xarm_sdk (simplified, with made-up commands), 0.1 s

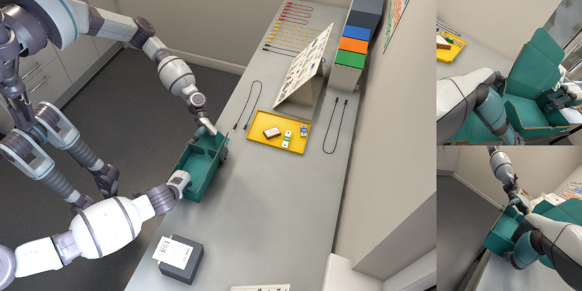R 599 0 820, 4 14 -99, 0 99 14, 0, tips 23 45 152, 25 70 153, 9 55 79. L 595 199 810, 1 -91 -41, -100 -1 -1, 119, tips 21 17 148, 30 -142 144, 6 -141 149. Base. Camera 960 -498 1878, -24 57 -79, 93 37 -1
right.set_servo_cartesian([599.4, -0.3, 820.5, 171.7, 2.1, 179.4])
right.set_gripper_position(0)
right.move_thumb(22.6, 45.4, 151.9)
right.move_index(24.8, 69.7, 153.1)
right.move_middle(8.7, 55.5, 79.1)
left.set_servo_cartesian([595.1, 198.8, 809.6, -179.2, -65.6, -90.0])
left.set_gripper_position(850)
left.move_thumb(20.8, 16.5, 147.9)
left.move_index(30.1, -142.1, 144.1)
left.move_middle(6.5, -140.7, 149.3)
base.move(0.0, 0.0, 0.0)

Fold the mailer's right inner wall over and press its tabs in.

right.set_servo_cartesian([599.5, 0.1, 817.3, 179.4, -0.1, 180.1])
right.move_thumb(23.6, 55.4, 148.9)
right.move_index(25.8, 62.7, 151.1)
right.move_middle(8.6, 55.3, 78.6)
left.set_servo_cartesian([594.9, 198.1, 808.7, -179.3, -65.6, -90.2])
left.move_thumb(21.5, 12.6, 149.8)
left.move_index(30.4, -139.3, 145.4)
left.move_middle(6.8, -139.6, 149.8)
base.move(0.0, 0.1, 0.0)
